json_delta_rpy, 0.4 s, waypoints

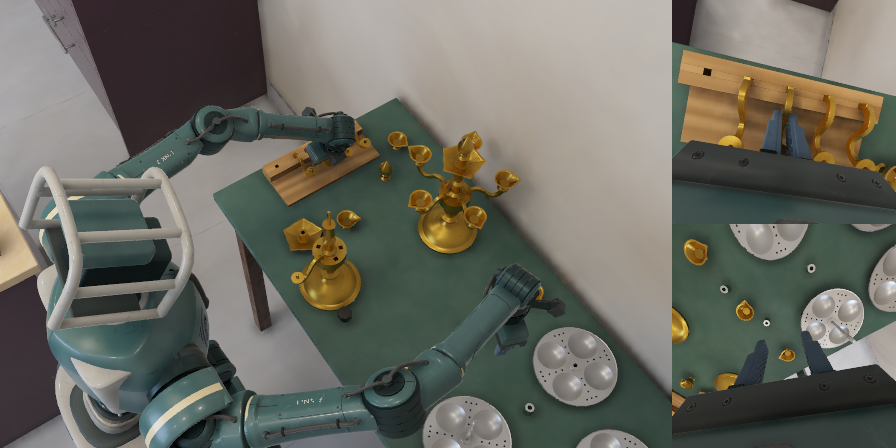R 598 -324 986, -1 -1 -100, -36 -93 1, 46. L 614 326 801, 0 41 -91, 100 1 0, 8. Base. Camera 20 -672 2403, 28 44 -86, 84 -54 0

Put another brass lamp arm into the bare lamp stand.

{"right": {"position": {"x": 0.1, "y": -0.2, "z": 0.0}}, "left": {"position": {"x": 0.4, "y": -0.3, "z": 15.5}, "rotation": {"roll": 0.0, "pitch": 0.0, "yaw": -0.3}, "grip": 0.00}, "base": {"forward": -0.2, "left": -0.1, "turn_left": 0.0}}
